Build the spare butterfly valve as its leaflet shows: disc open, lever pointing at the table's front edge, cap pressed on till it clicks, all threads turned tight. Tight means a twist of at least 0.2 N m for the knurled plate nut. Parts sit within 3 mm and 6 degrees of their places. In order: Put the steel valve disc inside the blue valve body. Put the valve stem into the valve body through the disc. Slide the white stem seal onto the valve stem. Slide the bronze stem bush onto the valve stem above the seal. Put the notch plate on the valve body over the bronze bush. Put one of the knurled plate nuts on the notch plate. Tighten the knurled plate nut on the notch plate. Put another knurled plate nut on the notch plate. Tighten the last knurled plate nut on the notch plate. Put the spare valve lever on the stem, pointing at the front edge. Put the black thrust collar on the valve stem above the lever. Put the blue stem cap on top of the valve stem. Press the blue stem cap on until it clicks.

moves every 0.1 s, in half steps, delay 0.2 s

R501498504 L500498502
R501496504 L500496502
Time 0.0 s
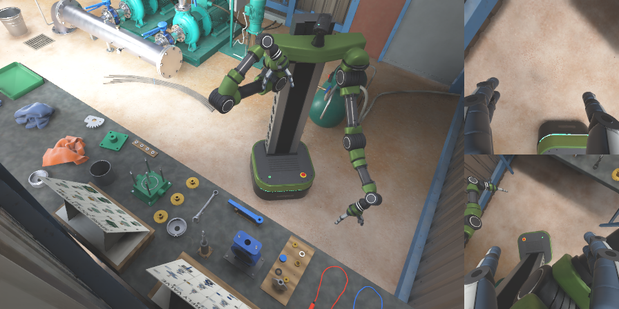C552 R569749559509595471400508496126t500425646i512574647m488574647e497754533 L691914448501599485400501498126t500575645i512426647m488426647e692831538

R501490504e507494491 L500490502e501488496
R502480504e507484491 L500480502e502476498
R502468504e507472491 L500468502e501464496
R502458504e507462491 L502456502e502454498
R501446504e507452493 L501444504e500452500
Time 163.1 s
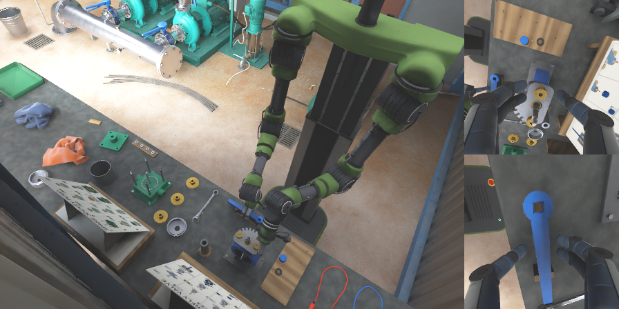C552 R534841425491599486444483419045t500468646i512531646m488531646e558759497 L544786362500600500461500408045t500531645i512470647m488469647e621754422

L531498492
L514498498
hold
hold
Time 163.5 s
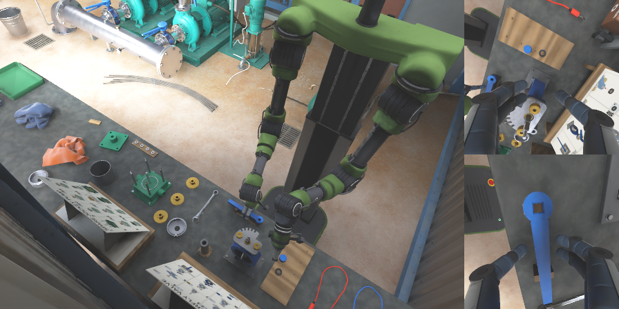C552 R534841425490599486444483419045t500468646i512531646m488531646e558759497 L553785358499600500477500403044t500531645i512470647m488470647e625755422

R502500502t500504500i500496500m500496500 L512500498500510500500
R502502500t500505500m500495500 L524506495500522500500
Rt500505500i500495500m500495500 L535520491500530500500
Rt500505500i500496500m500495500 L541540491498532500500
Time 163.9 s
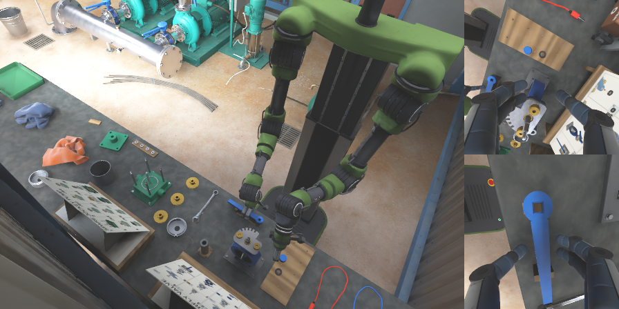C552 R534841425490599486444483419044t500469646i512530646m488530646e558759497 L554785358500600500476500403044t500531645i512470647m488470647e626755423

Rt500505500i500496500m500495500 L537570493498526500500
Rt500505500i500496500m500495500 L532598496
Rt500505500i500496500m500495500 L524616497
Rt500505500i500496500m500495500 L520624499500502500500
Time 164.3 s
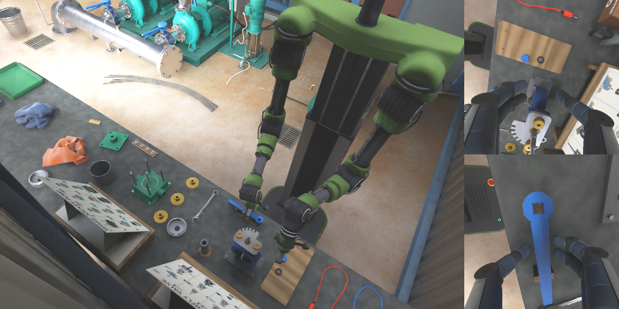C552 R534841425490599486444483419033t500475646i512525646m488525646e558759496 L559789356500600500462500407044t500531645i512470647m488470647e632757425

Rt500505500i500496500m500495500 L518626500
Rt500505500i500496500m500495500 L518626500
Rt500500499i500496500m500501500 L518622500
Rt500502499i500499500m500499499 L514612500
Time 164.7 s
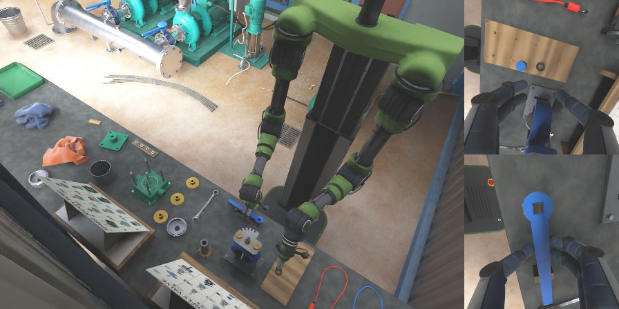C552 R534841425490599486444483419021t500481646i512520646m488519647e558759496 L563810356500600500458500409044t500531645i512470647m488470647e636758428

Rt500513495i500492497m500490496 L510590501
Rt500524489i500484494m500481493 L506566501
Rt500530484i500478490m500476490 L504538501
R500496502i500478490
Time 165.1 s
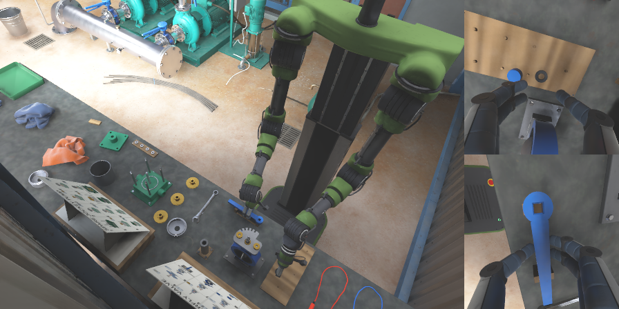C552 R534841425490599486444483419019t500482645i512519646m488518646e558759496 L565829355500600500458500409044t500531645i512470647m488470647e636758428

R500482502498502502500t500527485
R500468502496506502500m500476490
R502454504491516505500
R502444504485528506500 L500498502
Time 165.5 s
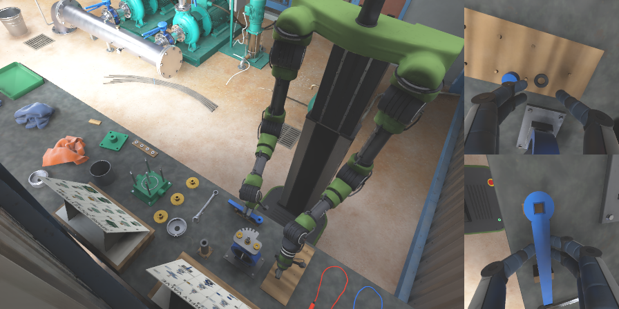C552 R534841425490599486444483419016t500484644i512518646m488517646e558759497 L566834355500600500458500409044t500531645i512470647m488470647e636758427

R504436503481536509500
R504434501479540509500
R506432497479542509500
R507428491481544507500
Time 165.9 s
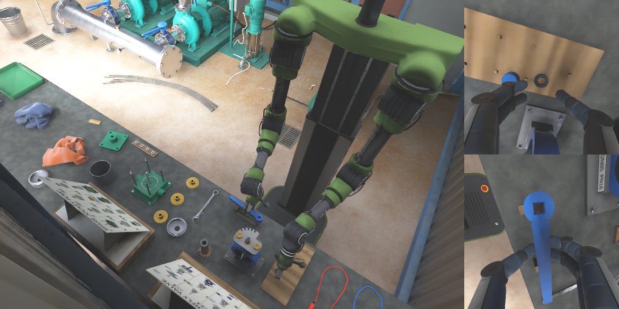C552 R534834425486597482437477426016t500484644i512518646m488517646e560760503 L566834355500600500458500409044t500531645i512470647m488470647e636758427

R510422483484546502500
R513416474488546500500
R514410466489546495500
R515406460491546495500
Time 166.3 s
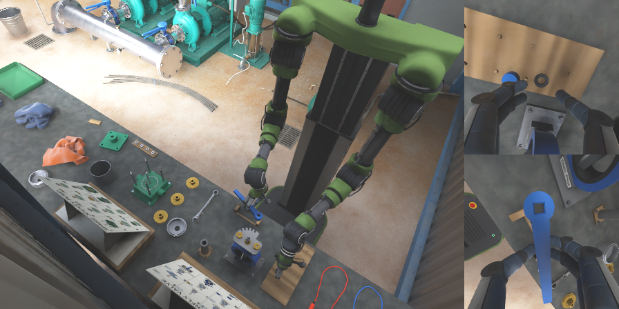C552 R535822424476594476421466449016t500484644i512518646m488517646e563760510 L565834355500600500458500409044t500531645i512470647m488470647e636758427

R515404458491546493500
R517404458491548493500
R517402458491548491500
R517402458493548491500
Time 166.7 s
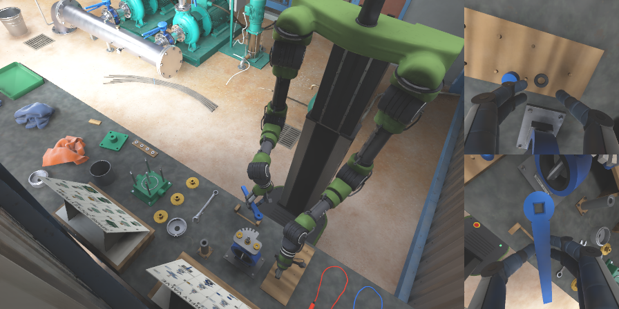C552 R537809418472593477411466470016t500484644i512518646m488517646e562760507 L565834355500600500458500409044t500531645i512470647m488470647e636758427

R517404458493546491500
R514406456493546491500
R512416452495546491500
R507428449499546490500
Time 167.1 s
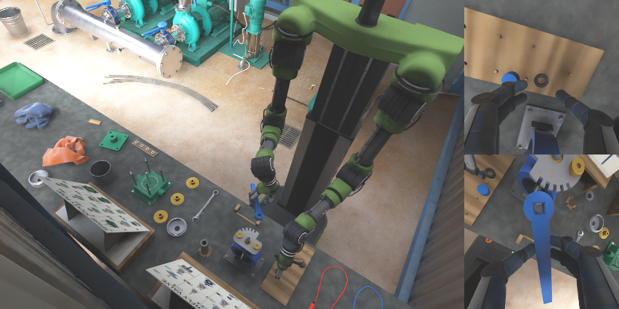C552 R539792410470594481405470500016t500484644i512518646m488517646e560760500 L565834355500600500458500409044t500531645i512470647m488470647e636758427

R503446443503546490500t500526486i500478490m500476489
R496460440506546487500
R492478435510544485500
R487488431514542482500
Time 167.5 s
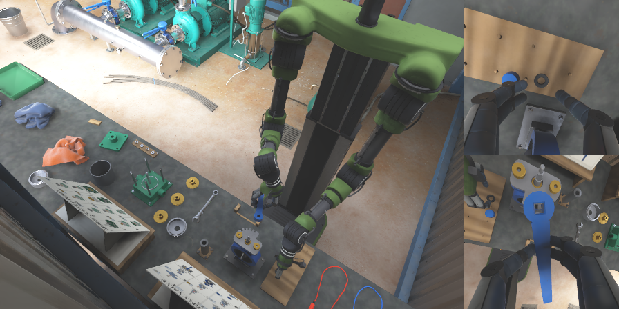C552 R540780402471595487407475525016t500484644i512518646m488517646e558758490 L565834355500600500458500409044t500531645i512470647m488470647e636758427

R485498429516542482500
R483504432516540482500
R487514445512532486500
R491522463509522491500
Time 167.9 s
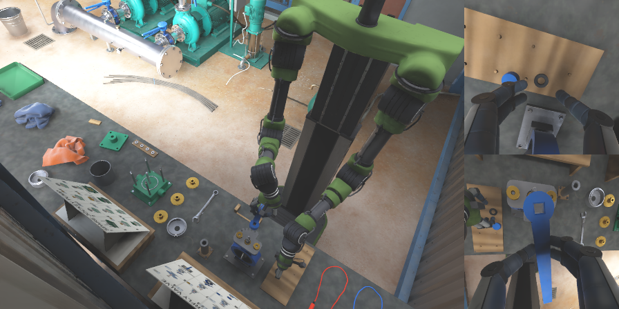C552 R539778391479598501413481546016t500484644i512518646m488517646e554754475 L565834355500600500458500409044t500531645i512470647m488470647e636758427

R495518480505512495500
R499510492502506498500
R500502500
hold
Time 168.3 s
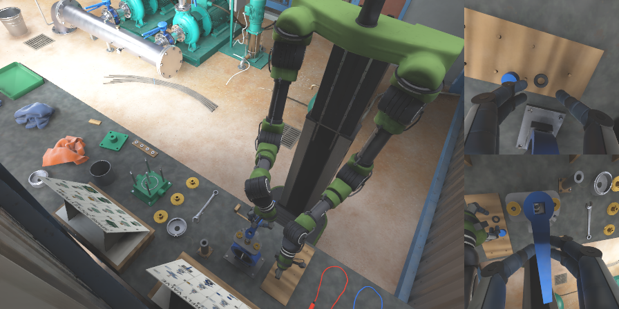C552 R537781384486598510420483557016t500484644i512518646m488517646e552751467 L565834355500600500458500409044t500531645i512470647m488470647e636758427

hold
hold
hold
R500506502499500496500 L500512502
R499516504501500492500 L500526502
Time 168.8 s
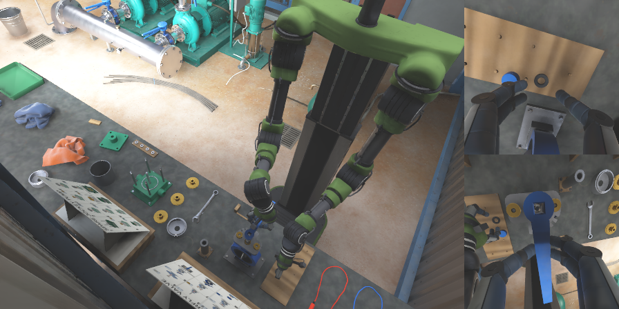C552 R537782383486599510420483558016t500484644i512518646m488517646e551751467 L565834355500600500458500409044t500531645i512470647m488470647e636758427

R499522504 L502542502
R499524504 L502552502
R500522502 L502548502
R500522502 L500538502
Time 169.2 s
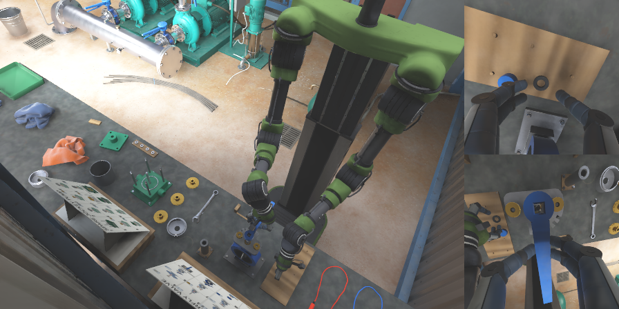C552 R537785383489599511420485558016t500484644i512518646m488517646e551751467 L565839355500600500458500409044t500531645i512470647m488470647e635758427

R500520502 L500522502
R501518504500498500500
R501514504500496500500
R501514504
